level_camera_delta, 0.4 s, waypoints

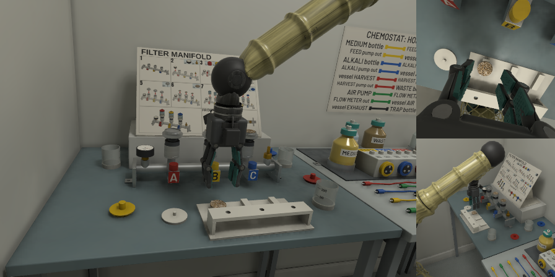R 52 269 576, 0 100 0, 97 0 25, 54. Camera 362, 2 29 96, 100 -8 0

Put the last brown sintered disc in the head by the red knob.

R500557495500499500500
